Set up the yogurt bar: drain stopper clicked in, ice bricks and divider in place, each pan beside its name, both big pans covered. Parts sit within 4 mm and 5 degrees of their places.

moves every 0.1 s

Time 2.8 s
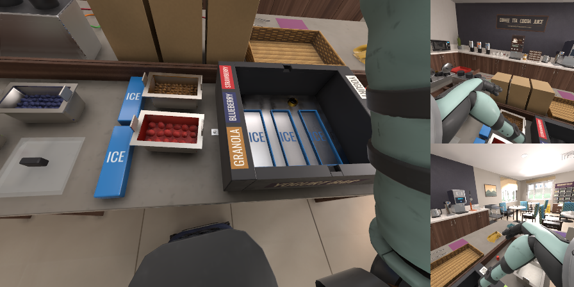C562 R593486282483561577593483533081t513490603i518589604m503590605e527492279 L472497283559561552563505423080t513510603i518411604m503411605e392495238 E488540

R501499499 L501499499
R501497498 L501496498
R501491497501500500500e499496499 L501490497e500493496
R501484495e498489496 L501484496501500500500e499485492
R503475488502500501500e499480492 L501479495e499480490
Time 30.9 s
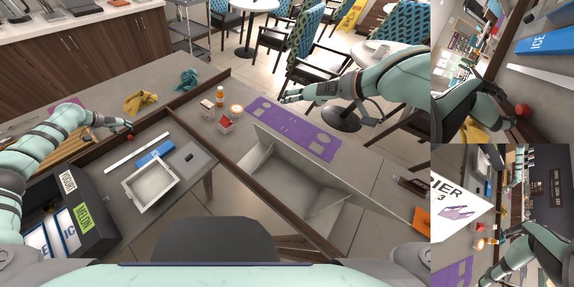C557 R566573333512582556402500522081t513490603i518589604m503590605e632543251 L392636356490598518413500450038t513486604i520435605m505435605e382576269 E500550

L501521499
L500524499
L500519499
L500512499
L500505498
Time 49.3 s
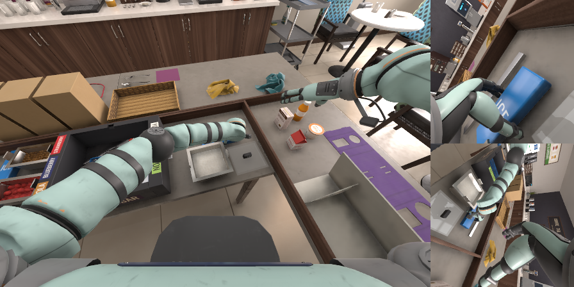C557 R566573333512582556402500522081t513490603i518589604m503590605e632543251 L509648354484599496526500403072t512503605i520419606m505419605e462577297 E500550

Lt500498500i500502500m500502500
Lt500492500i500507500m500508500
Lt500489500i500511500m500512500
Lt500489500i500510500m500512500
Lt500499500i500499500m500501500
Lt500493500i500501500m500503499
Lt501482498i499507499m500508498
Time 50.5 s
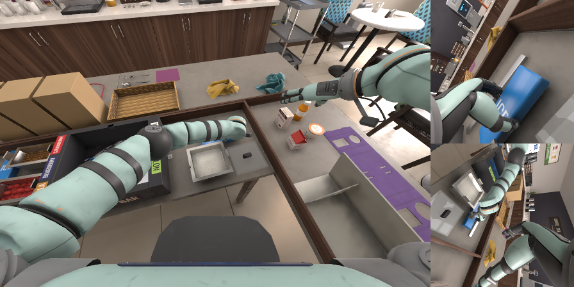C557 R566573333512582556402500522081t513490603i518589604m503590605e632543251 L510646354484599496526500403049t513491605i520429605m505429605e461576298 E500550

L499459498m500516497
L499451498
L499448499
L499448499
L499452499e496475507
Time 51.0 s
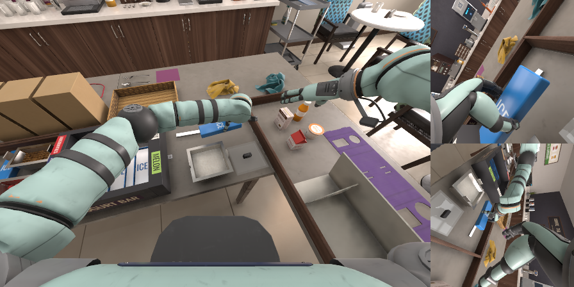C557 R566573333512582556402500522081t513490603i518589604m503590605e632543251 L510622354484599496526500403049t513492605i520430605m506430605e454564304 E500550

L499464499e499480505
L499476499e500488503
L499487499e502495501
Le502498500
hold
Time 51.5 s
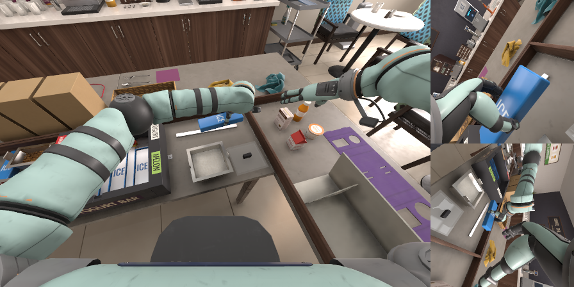C557 R566573333512582556402500522081t513490603i518589604m503590605e632543251 L510611354484599496526500403049t513492605i520430605m506430605e453558305 E500550

hold
L498490498
L497480497
L495467497t500472494i499513499
L492456496500501501500
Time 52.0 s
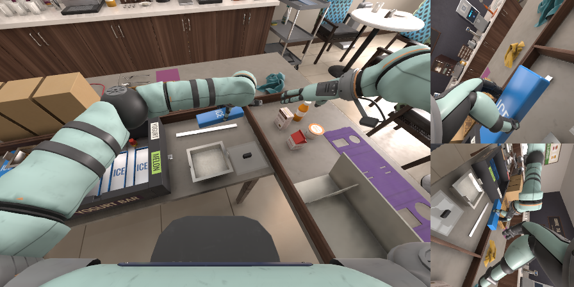C557 R566573333512582556402500522081t513490603i518589604m503590605e632543251 L508601354484599496525500403049t513491605i520430605m506430605e451554306 E500550

L489453494500502501500
L486457493500504500500
L482464491500507500500
L478471489500509501500
L474481487500512501500
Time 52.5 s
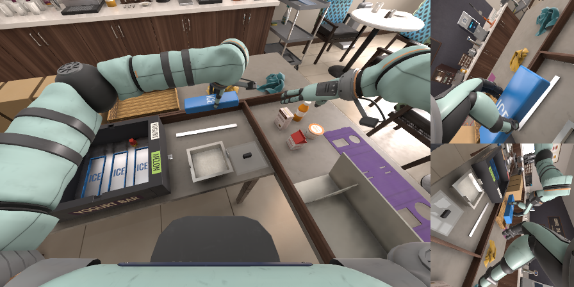C557 R566573333512582556402500522081t513490603i518589604m503590605e632543251 L500584350483599498515501401049t512491605i520430605m506430605e439543307 E500550

L471489486500515501500
L468494484500517501500
L467497483500518501500
L466498483500518501500
L466499483500518502500
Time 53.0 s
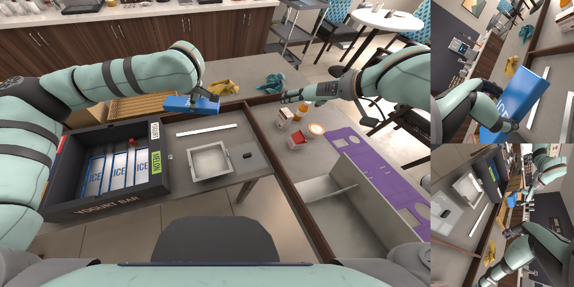C557 R566573333512582556402500522081t513490603i518589604m503590605e632543251 L482581342482598506480502402049t512491605i520430605m506430606e414546302 E500550

L466499483500519502500
L465498484500519501500
L465498484500518501500
L465499483500518501500
L466499483500518501500
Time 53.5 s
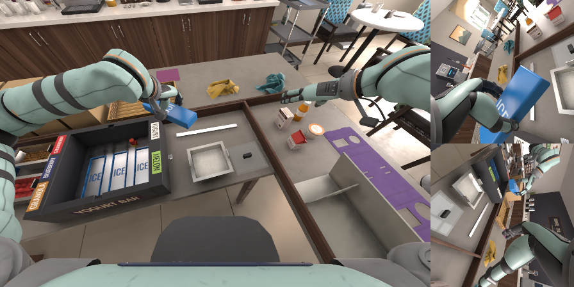C557 R566573333512582556402500522081t513490603i518589604m503590605e632543251 L464581334484598513447502415049t512491605i520430605m506430606e391551288 E500550

L466498484500518501500
L465499484500519502500e468501460
L465499484500519502500
L465499484500518501500t502472494m499516496
L465498484500518501500
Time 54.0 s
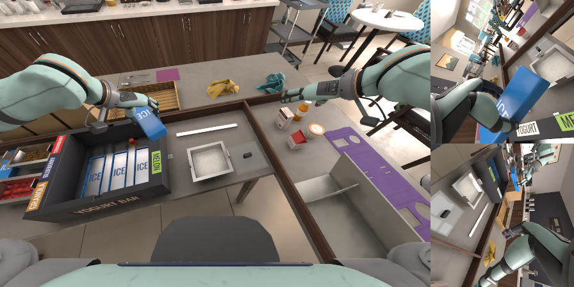C557 R566573333512582556402500522081t513490603i518589604m503590605e632543251 L445581325487597519421501439049t512491605i520430605m506430605e373549265 E500550

L465498484500518501500
L466499485500518501500
L467502486500517501500
L469506487500515501500
L474513488500513501500
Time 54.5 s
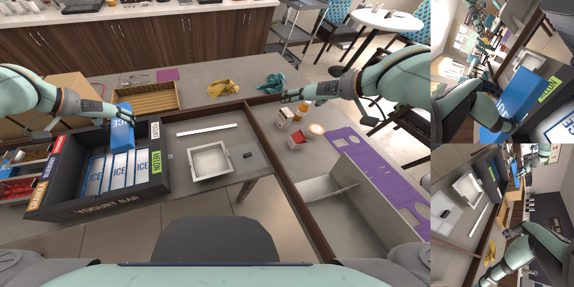C557 R566573333512582556402500522081t513490603i518589604m503590605e632543252 L429583319492597522407500464049t513491605i520430605m505430605e367538245 E500550

L479521490500510501500
L484531493500507501500
L488539494500504501500
L492545495501502500500
L494549496
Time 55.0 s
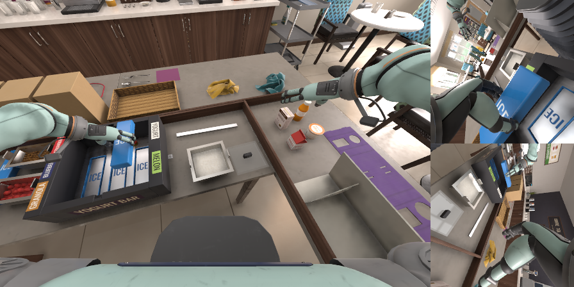C557 R566573333512582556402500522081t513490603i518589604m503590605e632543252 L421602316494597523403500476049t513491605i520430605m505430605e366544240 E500550

L495550497
L496550497500500501500
L497548497
L497544497
L497532498
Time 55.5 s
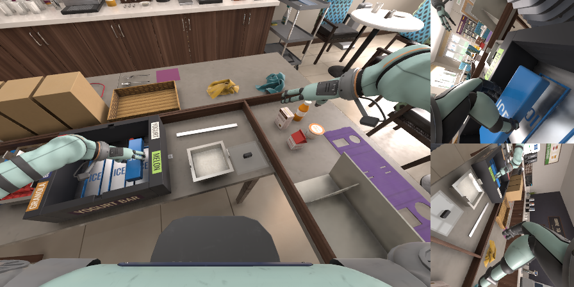C557 R566573333512582556402500522081t513490603i518589604m503590605e632543252 L418633315494597523403500476049t513491605i520430605m505430605e367565240 E500550

L498519498
L500508498
hold
hold
hold
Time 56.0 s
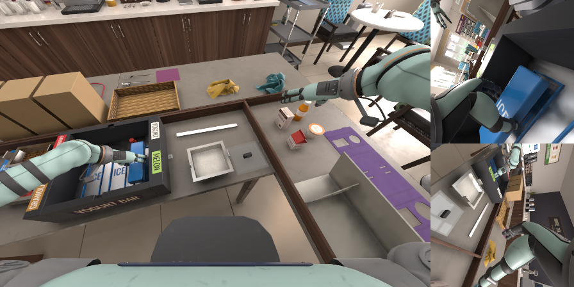C557 R566573333512582556402500522081t513490603i518589604m503590605e632543252 L418637315494597523403500476049t513491605i520430605m505430605e368569239 E500550

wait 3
L501497499
hold
hold
L501498499
L501499499
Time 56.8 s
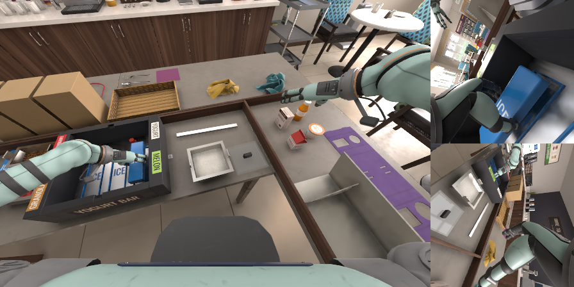C557 R566573333512582556402500522081t513490603i518589604m503590605e632543252 L418636315494597523403500476049t513491605i520430605m505430605e368569240 E500550

L501501499500499499500
L501503499
L501509499
L501514499
L500513499
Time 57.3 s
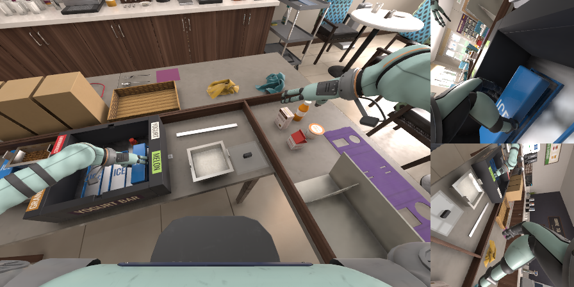C557 R566573333512582556402500522081t513490603i518589604m503590605e632543252 L419641315495597523403501475049t513491605i520430605m505430605e370573240 E500550

L500509499
L501505498
L500502499
L500500499
hold
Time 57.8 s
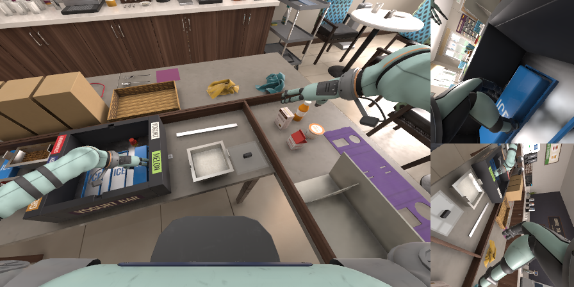C557 R566573333512582556402500522081t513490603i518589604m503590605e632543252 L418645315495597523403500475049t513491605i520430605m505430605e370575240 E500550

hold
L500499499t501479496i500510499m499512497
Lt500493500i500504500m500504500
Lt500501500i500499500m500499500
Lt500501500i500498500
Lt500501500i500498500m500498500
Lt500501500i500498500m500498500
Lt500506500i500495500m500494500
